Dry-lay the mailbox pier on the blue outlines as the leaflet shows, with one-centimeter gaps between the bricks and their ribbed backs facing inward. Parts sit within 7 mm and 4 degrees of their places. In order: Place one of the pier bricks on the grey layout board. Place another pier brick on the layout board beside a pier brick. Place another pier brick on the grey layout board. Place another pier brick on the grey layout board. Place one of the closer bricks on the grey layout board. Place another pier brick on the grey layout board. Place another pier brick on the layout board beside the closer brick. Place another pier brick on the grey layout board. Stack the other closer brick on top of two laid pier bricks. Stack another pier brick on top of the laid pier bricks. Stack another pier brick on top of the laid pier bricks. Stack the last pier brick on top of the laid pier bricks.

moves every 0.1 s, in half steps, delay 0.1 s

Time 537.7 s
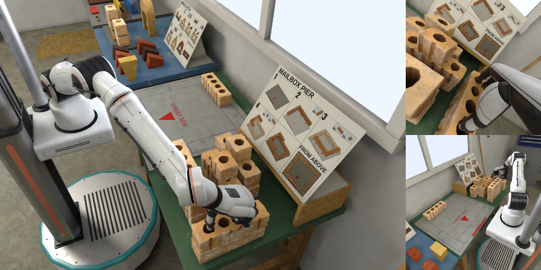C542 R520707381500600500592500538081t521497676i521635678m509564589r485560580l469559572e423610434

R500476503
R500462503
R499446502
R499432502
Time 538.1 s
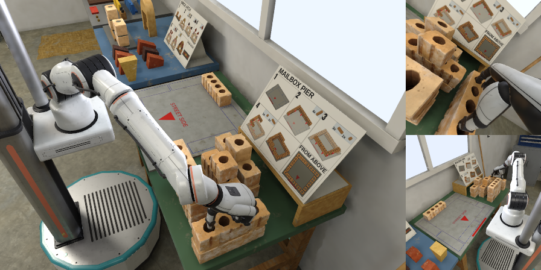C542 R520703381500600500592500538081t521498676i522636679m509564589r485560580l469559572e423608435

R499428502
R498414506
R496406509
R495398516
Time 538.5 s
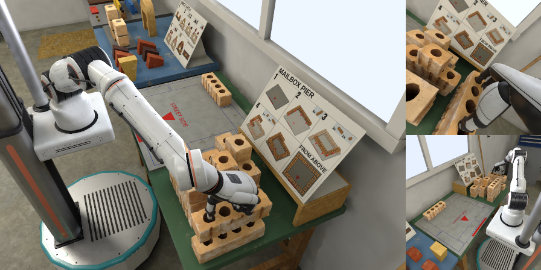C542 R520688382500600500592500538081t521498676i522636679m509564589r485560580l469559572e421602437

R495398524
R493396540
R490396554
R487408572
